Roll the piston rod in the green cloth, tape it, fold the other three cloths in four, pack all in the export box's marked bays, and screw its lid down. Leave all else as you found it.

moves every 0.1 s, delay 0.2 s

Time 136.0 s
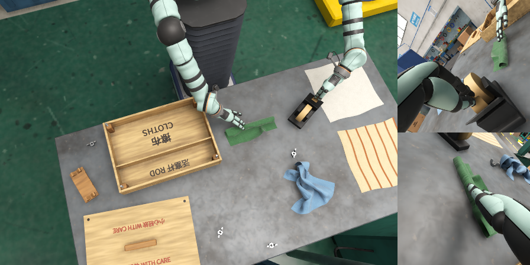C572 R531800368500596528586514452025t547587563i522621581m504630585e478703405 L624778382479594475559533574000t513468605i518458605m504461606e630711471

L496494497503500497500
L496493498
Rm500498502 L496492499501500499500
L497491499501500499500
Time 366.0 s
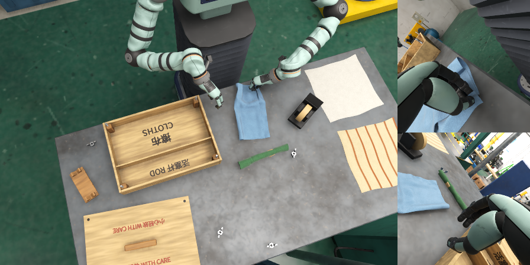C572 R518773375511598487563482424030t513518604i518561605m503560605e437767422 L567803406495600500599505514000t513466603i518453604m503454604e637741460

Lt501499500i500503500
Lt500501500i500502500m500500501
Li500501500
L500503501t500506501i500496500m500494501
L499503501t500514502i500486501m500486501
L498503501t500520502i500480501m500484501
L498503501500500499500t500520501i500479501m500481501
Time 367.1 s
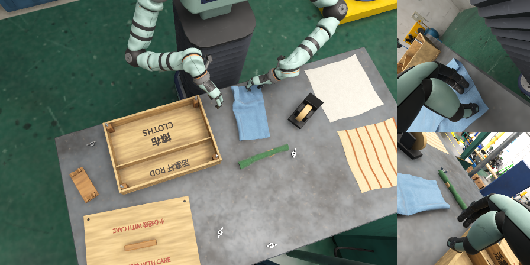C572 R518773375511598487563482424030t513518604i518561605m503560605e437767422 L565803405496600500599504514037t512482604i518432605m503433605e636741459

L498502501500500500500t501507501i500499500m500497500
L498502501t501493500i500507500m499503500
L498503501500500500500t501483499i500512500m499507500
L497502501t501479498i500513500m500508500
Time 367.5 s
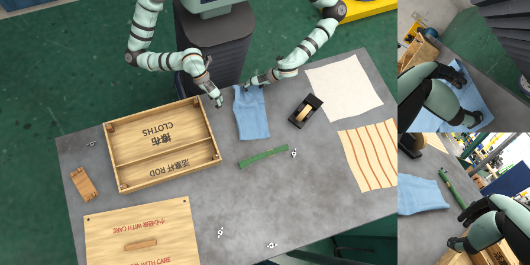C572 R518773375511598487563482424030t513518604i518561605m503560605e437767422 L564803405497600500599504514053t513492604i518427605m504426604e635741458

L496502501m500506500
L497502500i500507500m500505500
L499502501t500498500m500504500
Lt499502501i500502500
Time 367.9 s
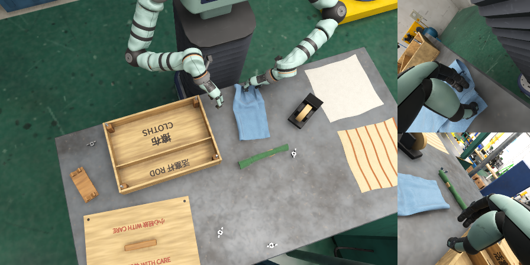C572 R518773375511598487563482424030t513518604i518561605m503560605e437767422 L563803405496600500599504514024t514474602i518439605m504435604e635741457

hold
Lt499504501
Li500500501m500501501
Lt500504502m500500501
L501501501i500499500
L501499501t500505501i500498500
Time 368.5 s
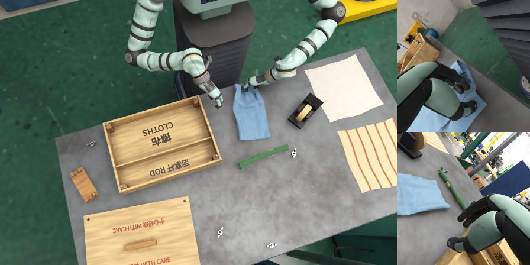C572 R518773375511598487563482424030t513518604i518561605m503560605e437767422 L562803405496600500599504514023t513475603i518441605m503438605e635741458

L501496501t500508501i500496500m500499500
L501490501t500510500i500495500m500498500
L500485501
L497484501i500498500
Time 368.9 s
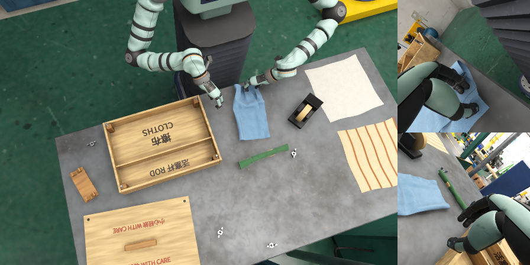C572 R518774374511598487563483424030t513518604i518561605m503560605e437767422 L563801405496600500599504514034t513483604i518437605m503436605e636740457

L494486499t500502500
L491489497500499500500
L488492497500498500500
L487493496
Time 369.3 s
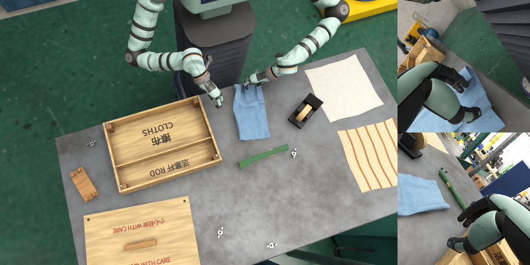C572 R518773375511598487563482424030t513518604i518561605m503560605e437767422 L561796404496600500599504515038t513486604i518435605m503436605e636738455

L486494496500499500500
L486494496
L487494497500499500500
L491495498
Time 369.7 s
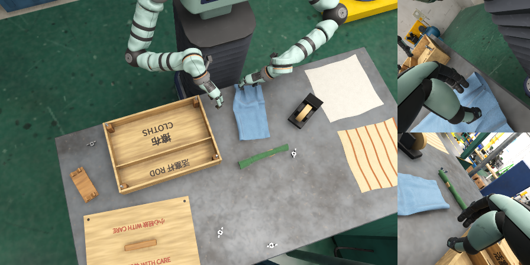C572 R518773375511598487563483424030t513518604i518561605m503560605e437767422 L555794402497600500599503517038t513486604i518435605m503436605e633738451

L494496499
L497497500
hold
L500499501
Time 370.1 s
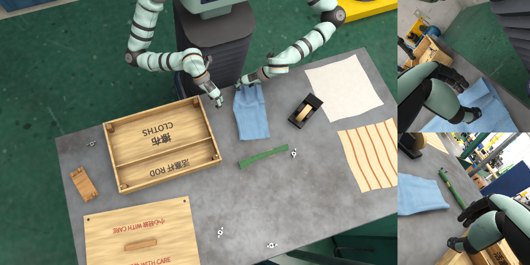C572 R518773375511598487563482424030t513518604i518561605m503560605e437767422 L552793401497600500598503517038t513486604i518435605m503436605e631737449

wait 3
L499501501
L499504501
L500506501
L500508501500501500500
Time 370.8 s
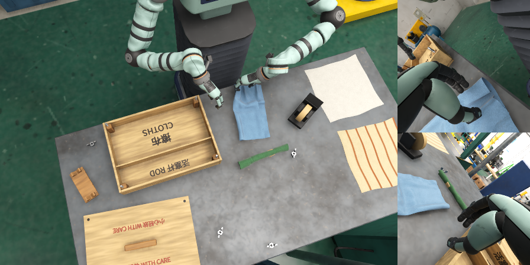C572 R518773375511598487563482424030t513518604i518561605m503560605e437767422 L552794401497600500598503517038t513486604i518435605m503436605e631738449

L499510501500502500500
L499510501
L499510501500501499500
L499509501499502499500
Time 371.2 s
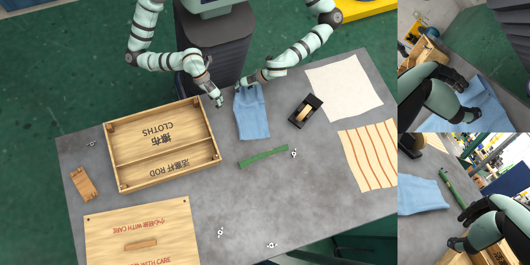C572 R518774375511598487563482424030t513518604i518561605m503560605e437767422 L551798401496600500599503516038t513486604i518435605m503436605e630741449

L499509500
L499509500500501500500
L500506501
L500504501
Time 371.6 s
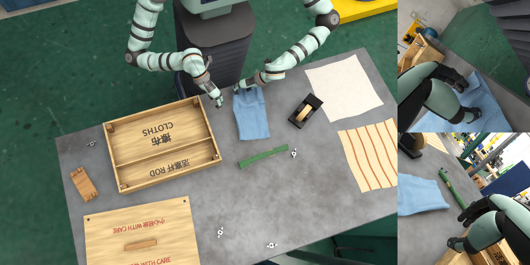C572 R518773375511598487563482424030t513518604i518561605m503560605e437767422 L551803401497600500599503513038t513486604i518435605m503436605e628743449

hold
hold
Lt500499501
L500503501500501501500
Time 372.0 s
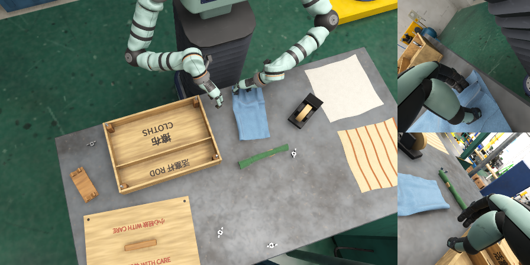C572 R518773375511598487563482424030t513518604i518561605m503560605e437767422 L551803401498600500599502513038t513486604i518435605m503436605e627743449

hold
hold
L502504501t500503500i500497500m500497500
L503504501t500510500i500491500m500491500
L503504502t500518500i500486500m500486500
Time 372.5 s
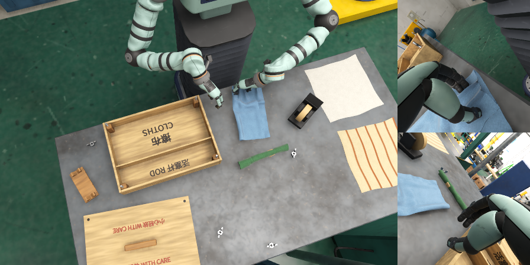C572 R518773375511598487563482424030t513518604i518561605m503560605e437767422 L551803401498600500599502512038t513486604i518435605m503435605e627743449

L504504502t500527498i500483500m500483500
L505504502t500532495i500486500m500482500
L505504502t501528492m500485500
L504502502t502517492i500494498
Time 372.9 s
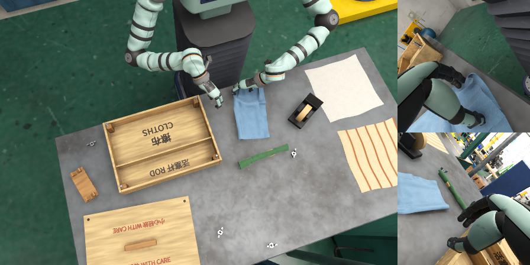C572 R518774375511598487563482424030t513518604i518561605m503560605e437767422 L552804401498600500599502512081t512511603i518415605m503415605e628743449

L504501502t501507495i500497499m500493499
L502501502t501494503
L501500502t500490506
L502500501t499489506m500499500
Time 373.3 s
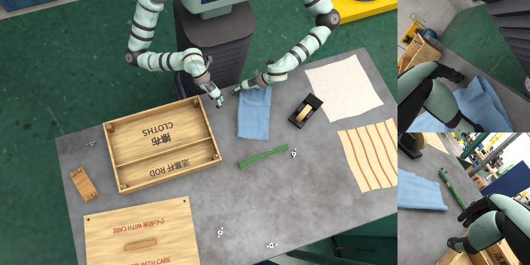C572 R518773375511598487563483424030t513518604i518561605m503560605e437767422 L554804401497600500599503513081t514522597i518413605m503408605e629743451

L503500501t500490504m500501500
L503500502t499490504m500502501
L503501501t498490504m500503501
L502501501t498490504
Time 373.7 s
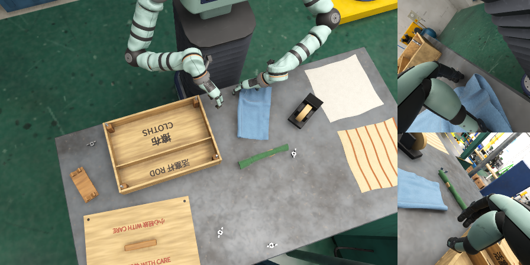C572 R518773375511598487563482424030t513518604i518561605m503560605e437767422 L555804401498600500599502513081t514516601i518412605m503408605e629743451

L503501501t498490503
L503501501t498490503
L503502501
L503502501t497492502
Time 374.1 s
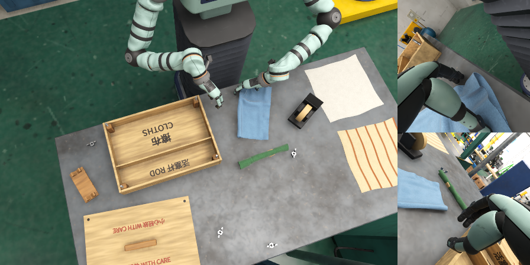C572 R518773375511598487563482424030t513518604i518561605m503560605e437767422 L556804401498600500599502513081t514511603i518412605m503410605e630742451

L503502501
hold
L501503501t497496501
hold
